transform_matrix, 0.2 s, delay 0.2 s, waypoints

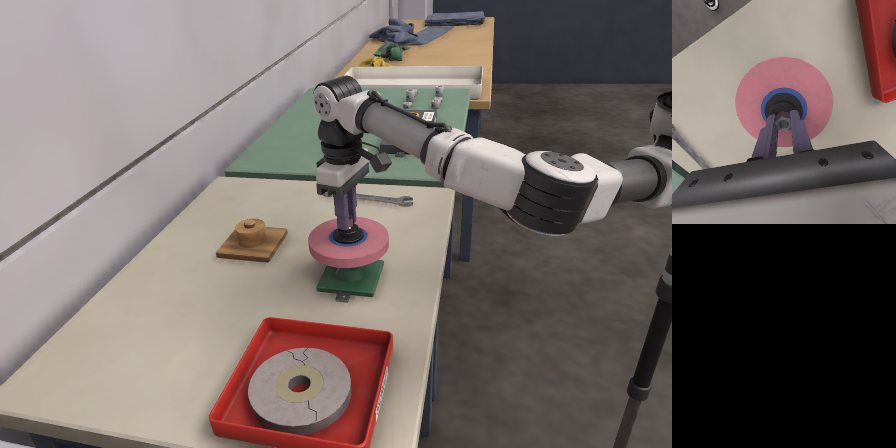R 804 13 991, 0 0 -100, 38 93 -1, 18. Base. Camera 699 854 1467, 13 -86 -50, -99 -11 -7
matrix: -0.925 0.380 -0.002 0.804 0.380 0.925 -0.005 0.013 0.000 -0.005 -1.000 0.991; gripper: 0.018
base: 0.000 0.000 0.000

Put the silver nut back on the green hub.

matrix: -0.189 0.982 -0.003 0.803 0.982 0.189 -0.008 0.014 -0.007 -0.004 -1.000 0.988; gripper: 0.000
